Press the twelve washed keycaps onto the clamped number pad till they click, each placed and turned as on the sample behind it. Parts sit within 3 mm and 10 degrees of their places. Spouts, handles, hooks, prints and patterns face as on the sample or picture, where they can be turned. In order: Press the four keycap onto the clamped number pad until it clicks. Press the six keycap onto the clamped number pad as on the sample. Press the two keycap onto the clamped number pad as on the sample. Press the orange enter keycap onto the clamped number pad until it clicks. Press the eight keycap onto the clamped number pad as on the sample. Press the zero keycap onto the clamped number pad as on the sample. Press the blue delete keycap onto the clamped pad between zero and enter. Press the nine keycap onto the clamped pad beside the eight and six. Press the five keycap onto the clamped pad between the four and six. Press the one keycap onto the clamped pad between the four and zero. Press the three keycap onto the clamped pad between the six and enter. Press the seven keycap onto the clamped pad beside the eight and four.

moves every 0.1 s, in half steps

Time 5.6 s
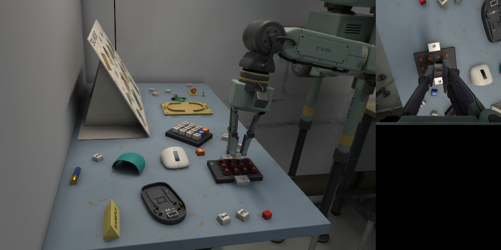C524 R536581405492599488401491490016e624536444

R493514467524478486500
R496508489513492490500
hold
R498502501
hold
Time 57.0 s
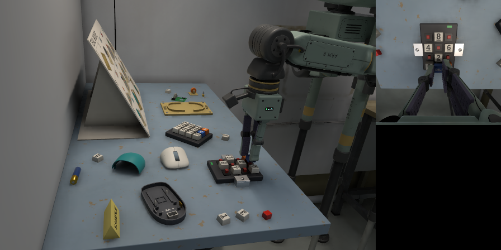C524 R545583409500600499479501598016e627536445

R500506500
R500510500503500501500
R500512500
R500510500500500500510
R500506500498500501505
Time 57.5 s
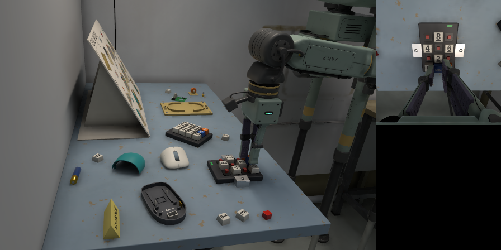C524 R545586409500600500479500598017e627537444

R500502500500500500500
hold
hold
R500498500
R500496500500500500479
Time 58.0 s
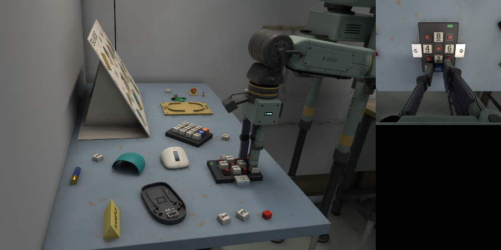C524 R545586409500600500479500598021e627537444

hold
R498498501
hold
hold
hold
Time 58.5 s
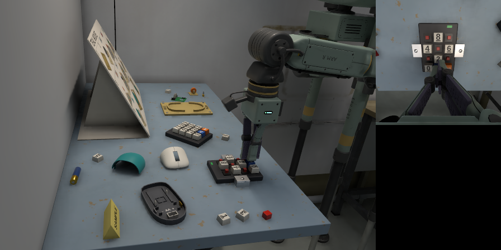C524 R545585409500600500479500598000e627537444

hold
R500506500
R500512500
R500516500
R500516500
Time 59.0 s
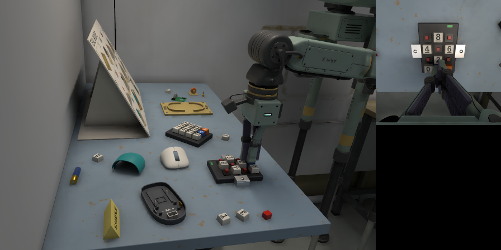C524 R545586409500600500479500598000e627537444

R502524499
R502530499
R502530499
hold
hold
R500506500499500498500
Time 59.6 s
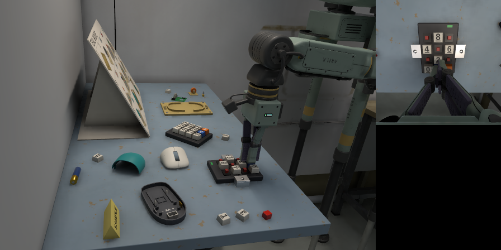C524 R545587409499600499480500598000e627538444

R501484502495498503524
R500470516482490513500
R498462538471480521500
R488472573472458527500
R481488600485440531500e552490514
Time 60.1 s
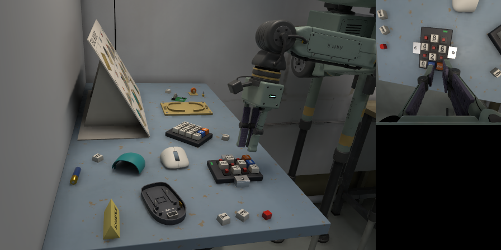C524 R544580417487597481462513592023e639533447

R474498618502428529500e520492507
R473502623515422523500e491488500
R473512614526426510500
R475524594535438496500
R481536559536458482500
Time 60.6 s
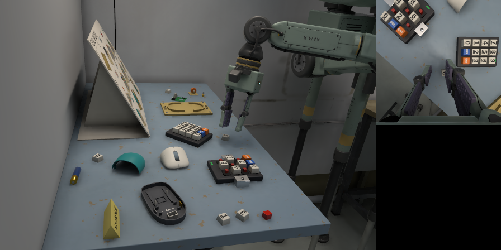C524 R538583447486598484414496550030e636530447

R487540530533476477500
R494532510522490483500
R497518502509498492500
R500506500503500496500
hold
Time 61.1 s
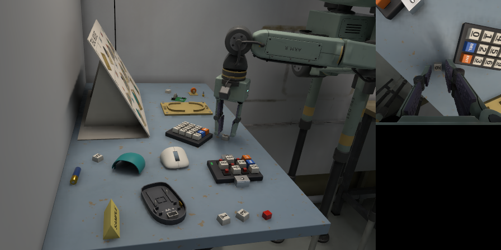C524 R536589451500600500408500540030e626533445

hold
R499506498
R501512497500502500500
R501512497
R499506498500500500478
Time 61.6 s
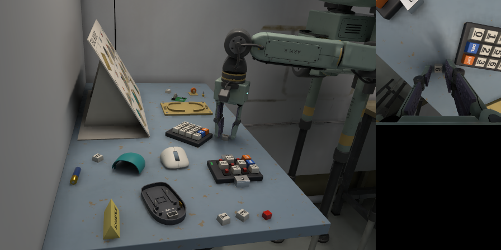C524 R536591450500600500409500541030e626534445

R500502500
hold
hold
hold
hold
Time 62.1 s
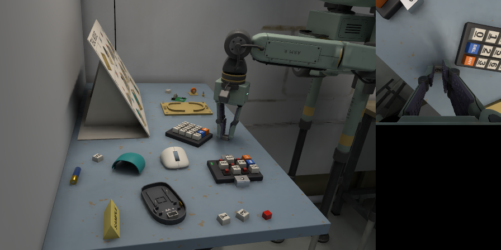C524 R536591450500600500409500541016e626534445

R500498500
R500486500
R500470500499502503500
R500456500494504506500
R501450497487508510500
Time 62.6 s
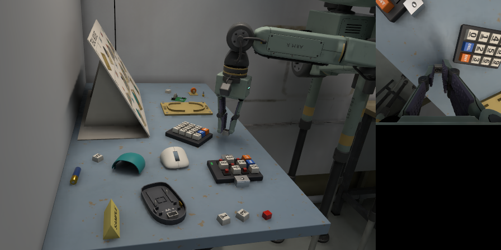C524 R536586450498600498409499542016e627531446

R500462488478526517500
R500480475468548520500
R496492464462572514500
R493498456461586504500
R490502450467592491500
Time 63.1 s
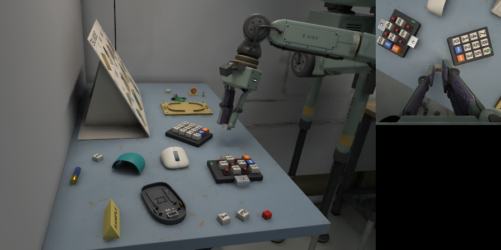C524 R535580443479595477441506580016e637531447

R490502446470596480500
R489500444474594474500
R489500444474594474500
R488500447474594474500
R489500449474592471500
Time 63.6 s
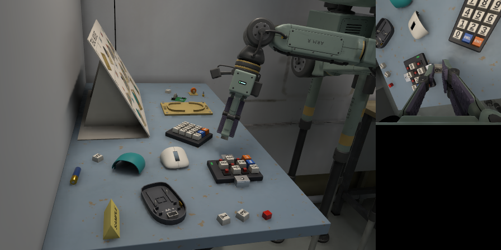C524 R532580428477593473526533591016e636533446

R488500447478594469500
R489500444484596468500
R487504445500592463500
R488508450514580460500
R488512463524560466500
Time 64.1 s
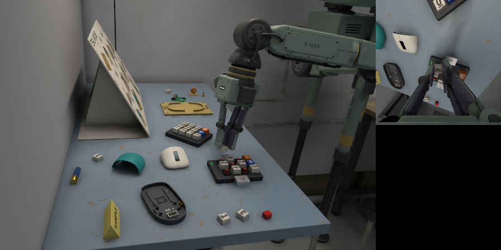C524 R529581414488598485591517537016e623533445

R492514477526538474500
R496512489518520483500
R500508496507508492500
hold
R500498500500500500500
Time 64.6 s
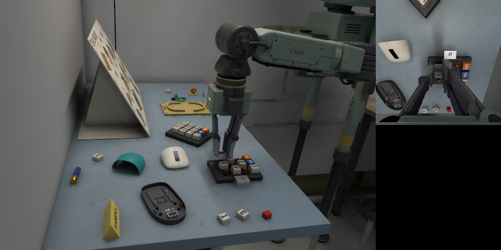C524 R528583411500600500598500520016e611535445

hold
hold
R500508500500498500500
R501514502
R501514502
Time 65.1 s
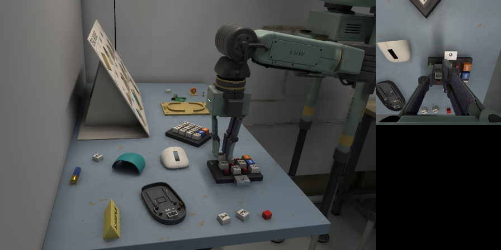C524 R528585411500600500598500521016e611536445

R501510502500500500510
R500506500500500500505
hold
hold
hold
R502498499
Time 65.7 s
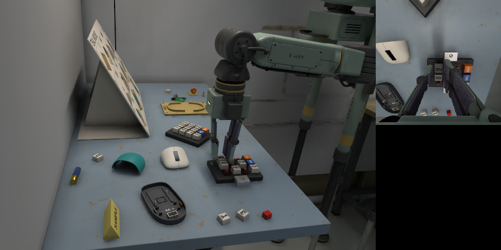C524 R528586411500600500598500521021e611536444

R501496497500500500479
hold
R500498500
hold
hold
